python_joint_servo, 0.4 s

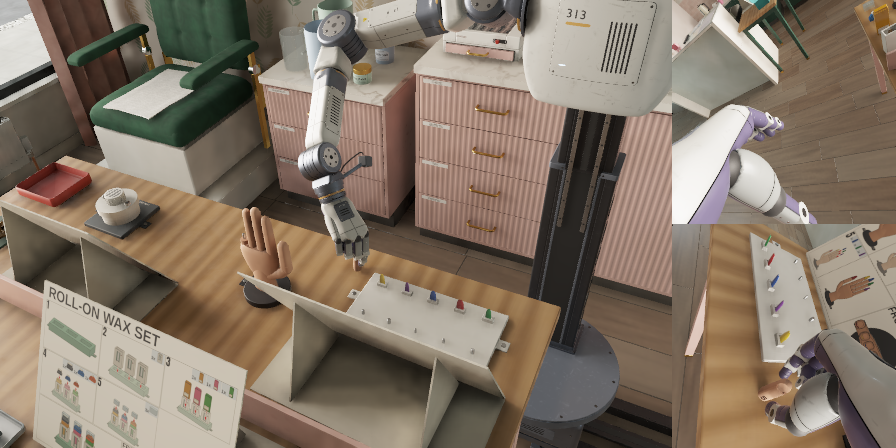R joints 26 73 -57 94 108 -37 -64, 438 -371 42, 0 0 -100, 52 85 0, 17, tips 15 25 124, 15 69 125, 7 43 74, -10 40 66, -21 39 60. L joints 119 63 -93 132 -103 96 -95, 450 250 430, 0 0 -100, -94 -34 0, 96, tips 15 12 123, 21 -106 124, 4 -106 125, -13 -107 122, -28 -104 102. Torso joints 852. Base. Camera 1269 137 913, -65 -43 -62, -50 86 -8
right.servo_j([0.447, 1.282, -1.001, 1.640, 1.891, -0.649, -1.111])
right.gripper.move(0.017)
right.move_thumb(0.015, 0.025, 0.124)
right.move_index(0.015, 0.069, 0.125)
right.move_middle(0.007, 0.043, 0.074)
right.move_ring(-0.010, 0.040, 0.066)
right.move_little(-0.021, 0.039, 0.060)
left.servo_j([2.070, 1.099, -1.628, 2.299, -1.793, 1.682, -1.652])
left.gripper.move(0.096)
left.move_thumb(0.015, 0.012, 0.123)
left.move_index(0.021, -0.106, 0.124)
left.move_middle(0.004, -0.106, 0.125)
left.move_ring(-0.013, -0.107, 0.122)
left.move_little(-0.028, -0.104, 0.102)
torso.move(0.852)
base.move(0.000, 0.000, 0.000)

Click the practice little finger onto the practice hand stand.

right.servo_j([0.444, 1.279, -1.003, 1.638, 1.888, -0.641, -1.102])
right.move_index(0.015, 0.070, 0.125)
right.move_middle(0.007, 0.044, 0.074)
right.move_little(-0.021, 0.039, 0.059)
left.servo_j([2.069, 1.097, -1.629, 2.297, -1.793, 1.682, -1.652])
